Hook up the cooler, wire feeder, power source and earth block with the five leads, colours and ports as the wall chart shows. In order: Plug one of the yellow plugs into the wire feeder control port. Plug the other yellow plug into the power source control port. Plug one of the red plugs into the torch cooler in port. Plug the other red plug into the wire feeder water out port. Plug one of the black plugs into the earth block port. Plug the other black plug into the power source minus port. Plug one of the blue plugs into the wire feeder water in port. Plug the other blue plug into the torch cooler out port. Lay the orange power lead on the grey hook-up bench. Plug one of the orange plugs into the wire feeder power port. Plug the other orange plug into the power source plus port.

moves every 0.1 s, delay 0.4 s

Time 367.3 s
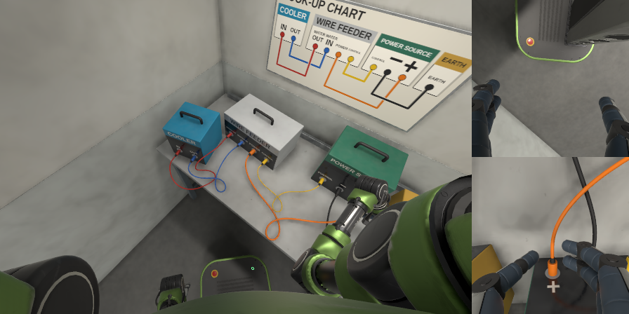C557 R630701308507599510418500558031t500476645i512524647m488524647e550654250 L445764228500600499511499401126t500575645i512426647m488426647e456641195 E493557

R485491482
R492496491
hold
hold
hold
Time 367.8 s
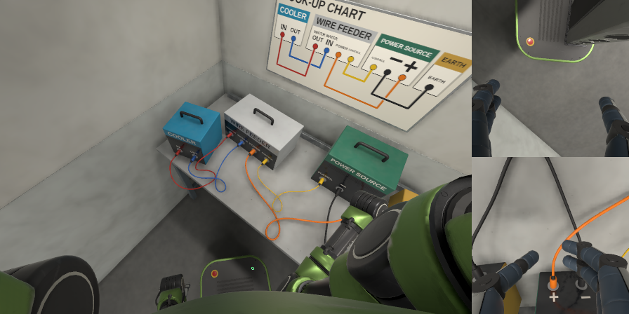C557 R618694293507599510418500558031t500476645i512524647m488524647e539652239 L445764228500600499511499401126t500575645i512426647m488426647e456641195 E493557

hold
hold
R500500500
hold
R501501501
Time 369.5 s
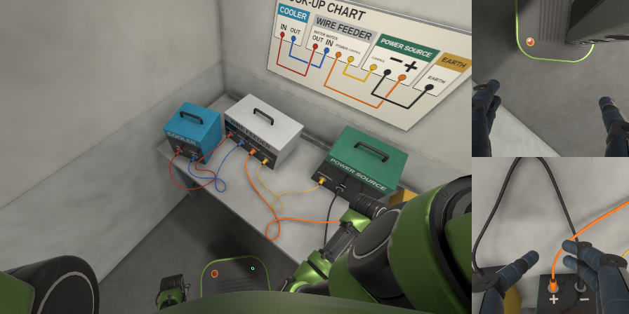C557 R616693291506599510418500558031t500476645i512524647m488524647e537651237 L445764228500600499511499401126t500575645i512426647m488426647e456641195 E493557

hold
hold
hold
hold
hold
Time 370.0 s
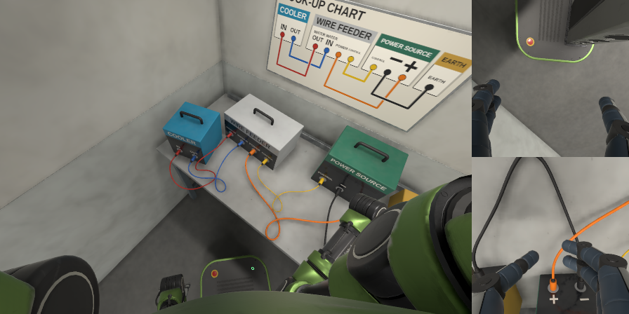C557 R616693291506599510418500558031t500476645i512524647m488524647e537651237 L445764228500600499511499401126t500575645i512426647m488426647e456641195 E493557

done
